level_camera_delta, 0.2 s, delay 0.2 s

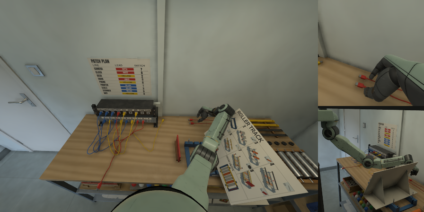R 329 681 620, -35 94 3, 11 1 99, 16, tips 19 31 149, 20 81 150, 8 52 89, -14 48 80. Base. Head 0 41. Camera 782, 0 66 75, 100 0 0

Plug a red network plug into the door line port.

R507520500501499501500t500500500i500500500m500500500r500500500 B500500500
